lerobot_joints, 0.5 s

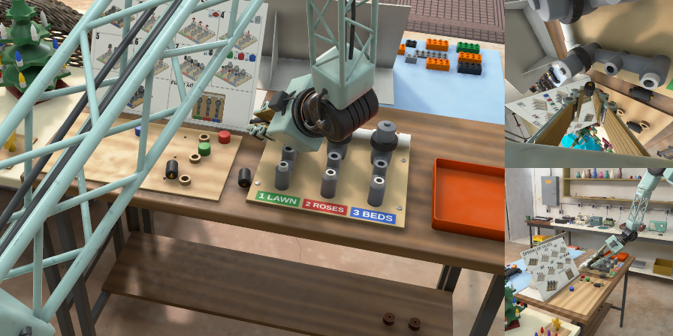R joints 47 55 110 106 48 -28, 786 -456 895, 77 21 -60, -60 56 -58, 24. Torso joints 177. Base. Camera -273 -190 1662, 75 -18 -63, -21 -98 3
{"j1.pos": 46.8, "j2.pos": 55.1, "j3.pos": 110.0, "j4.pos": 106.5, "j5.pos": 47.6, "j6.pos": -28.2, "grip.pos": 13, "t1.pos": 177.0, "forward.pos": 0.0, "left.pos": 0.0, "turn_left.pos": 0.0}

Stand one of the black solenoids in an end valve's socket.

{"j1.pos": 51.4, "j2.pos": 56.6, "j3.pos": 101.6, "j4.pos": 85.4, "j5.pos": 57.2, "j6.pos": -60.7, "grip.pos": 12, "t1.pos": 177.0, "forward.pos": 0.1, "left.pos": 0.2, "turn_left.pos": 0.0}
